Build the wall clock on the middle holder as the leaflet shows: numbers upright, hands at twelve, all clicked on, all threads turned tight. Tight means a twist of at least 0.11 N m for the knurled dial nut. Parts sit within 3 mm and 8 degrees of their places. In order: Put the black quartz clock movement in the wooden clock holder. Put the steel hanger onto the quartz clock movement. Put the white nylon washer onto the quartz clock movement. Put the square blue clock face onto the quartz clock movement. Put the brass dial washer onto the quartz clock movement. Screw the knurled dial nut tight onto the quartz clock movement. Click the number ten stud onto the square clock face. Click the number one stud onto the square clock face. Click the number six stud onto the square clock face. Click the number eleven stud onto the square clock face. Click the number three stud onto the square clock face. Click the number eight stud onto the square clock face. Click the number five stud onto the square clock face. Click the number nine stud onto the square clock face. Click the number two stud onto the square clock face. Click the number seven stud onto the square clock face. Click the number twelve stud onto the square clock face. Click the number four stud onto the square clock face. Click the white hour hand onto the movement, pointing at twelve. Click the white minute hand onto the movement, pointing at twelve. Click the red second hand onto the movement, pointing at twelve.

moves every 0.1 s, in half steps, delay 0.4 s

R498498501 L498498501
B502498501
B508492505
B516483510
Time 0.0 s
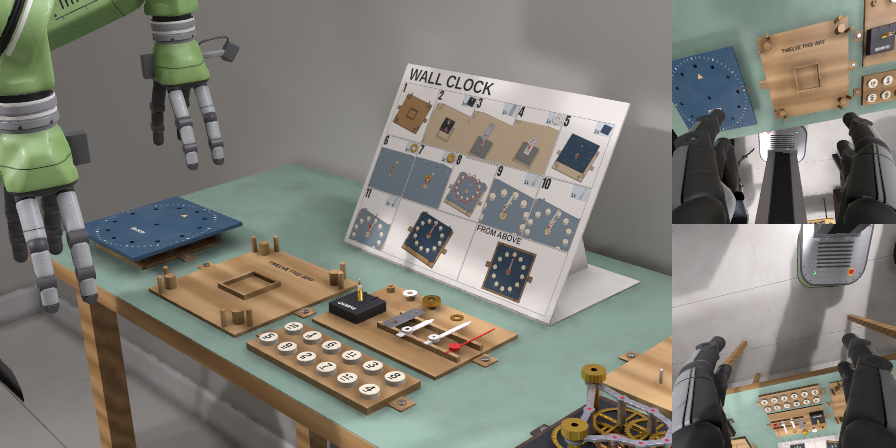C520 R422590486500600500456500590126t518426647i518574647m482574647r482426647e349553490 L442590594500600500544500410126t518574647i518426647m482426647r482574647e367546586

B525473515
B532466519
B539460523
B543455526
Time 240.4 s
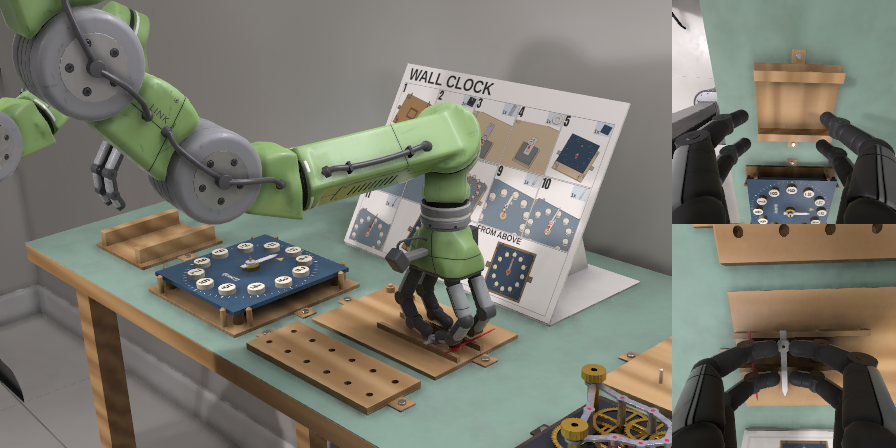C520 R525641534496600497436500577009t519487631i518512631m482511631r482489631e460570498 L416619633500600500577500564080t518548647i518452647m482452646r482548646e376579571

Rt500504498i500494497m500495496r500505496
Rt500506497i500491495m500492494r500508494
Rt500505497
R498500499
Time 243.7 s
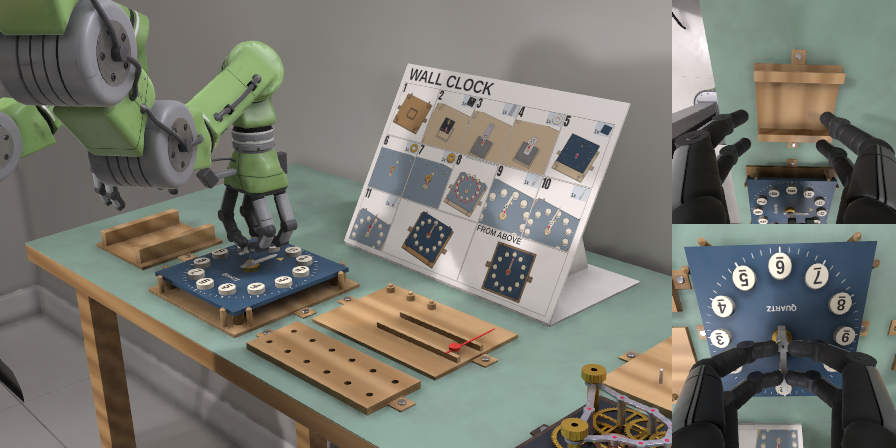C520 R464629590496600496436500577008t519487630i518512630m482508631r482491631e442568518 L416619633500600500577500564080t518548647i518452647m482452646r482548646e376579571

hold
R501500494
hold
hold
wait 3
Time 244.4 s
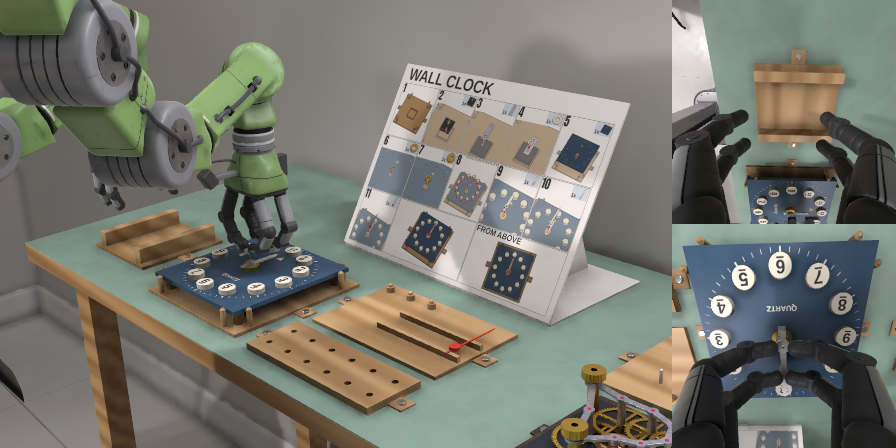C520 R465630589496600497436500577008t519487630i518512630m482508631r482491631e442568518 L416619633500600500577500564080t518548647i518452647m482452646r482548646e376579571

hold
R499500497502502501500
hold
R499504497500502500500
R499504497
R499506497
R499504497
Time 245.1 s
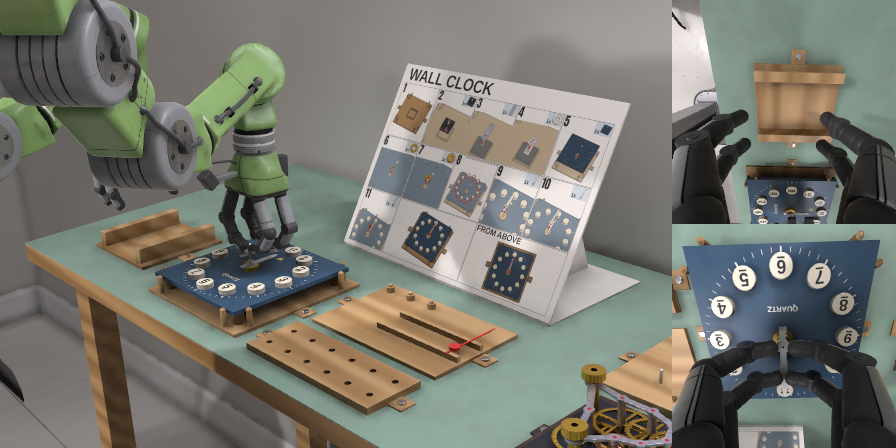C520 R465630589496600497437500577008t519487630i518512630m482508631r482491631e442569518 L416619633500600500577500564080t518548647i518452647m482452646r482548646e376579571

R499504497
R499504497
R499504497
R499504497
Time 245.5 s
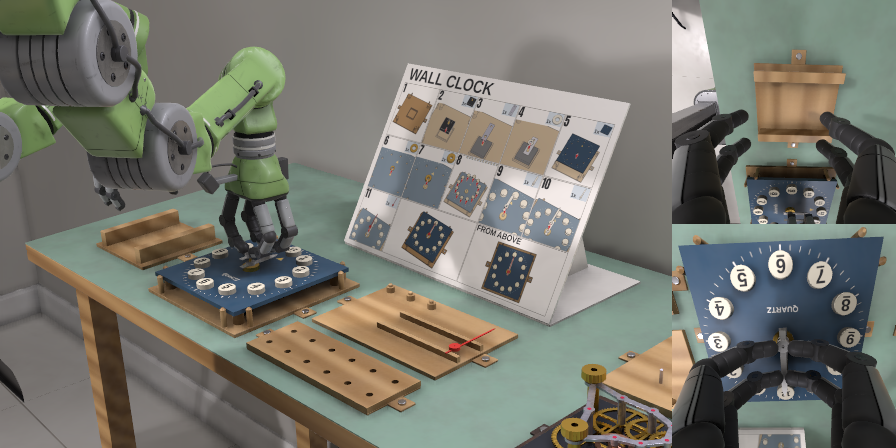C520 R465631589496600497437500578008t519487630i518512630m482508631r482491631e442569518 L416619633500600500577500564080t518548647i518452647m482452646r482548646e376579571

hold
hold
hold
R499504497501500498500t500507496i500488494m500490494r500511493
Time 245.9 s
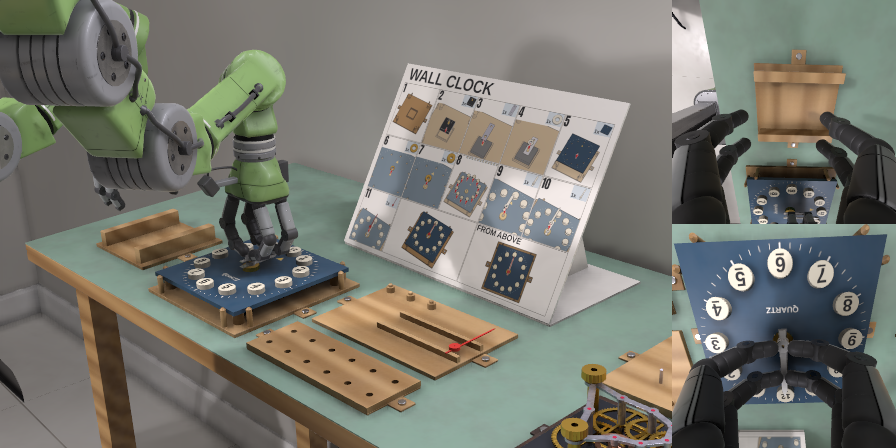C520 R465632589496600497437500578008t519487630i518512630m482508631r482491631e442569518 L416619633500600500577500564080t518548647i518452647m482452646r482548646e376579571

R499510497t500508495i500487493m500489493r500512492
R499512497501500498500
R499516497501500498500
R499516497
R499514497501500498500
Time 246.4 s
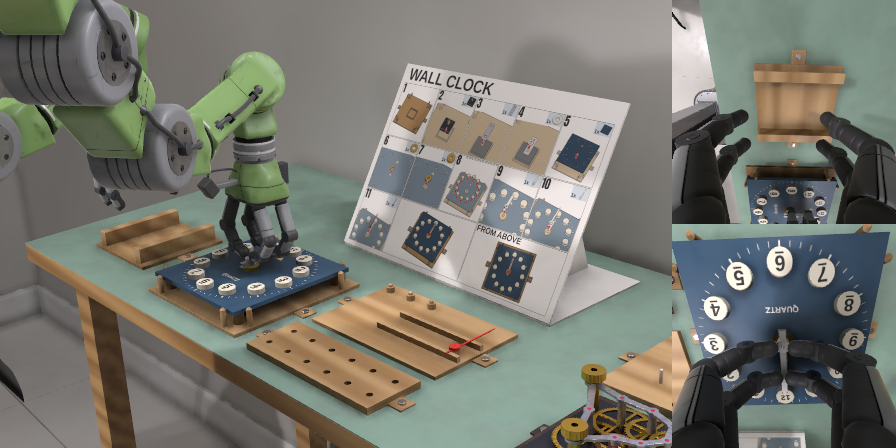C520 R465633589497600497437500578008t519487630i518512630m482508631r482491631e442569518 L416619633500600500577500564080t518548647i518452647m482452646r482548646e376579571

hold
Rt500508497i500488494m500488492r500513492
R499514497500500500500t500506498i500491496m500491494r500510494
R499510497t500502499i500496499m500497498r500504498
